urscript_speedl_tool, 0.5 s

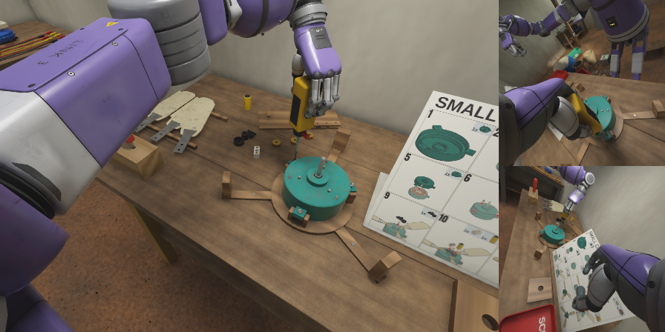R 478 168 55, 0 100 0, -34 0 94, 16, tips 17 25 106, 17 69 108, 6 44 74, -10 40 66. L 111 270 420, -3 100 -1, -40 0 92, 36, tips 15 -20 125, 21 -71 126, 4 -71 125, -12 -67 122. Base. Head 32 47. Camera 490, 0 73 68, 100 0 0

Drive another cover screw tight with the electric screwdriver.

speedl(in_tool([0.000, 0.000, 0.000, 0.00, 0.00, 0.00]), a=5) # right
rq_move(212) # right
set_thumb([0.000, 0.000, 0.000]) # right
set_index([0.000, 0.000, 0.000]) # right
set_middle([0.000, 0.000, 0.000]) # right
set_ring([0.000, 0.000, 0.000]) # right
speedl(in_tool([-0.001, 0.001, -0.024, 0.02, 0.00, -0.86]), a=5) # left
rq_move(199) # left
set_thumb([0.000, 0.000, 0.000]) # left
set_index([0.000, 0.000, 0.000]) # left
set_middle([0.000, 0.000, 0.000]) # left
set_ring([0.000, 0.000, 0.000]) # left
set_base([0.000, 0.000, 0.000])
set_head([0.00, 0.00])
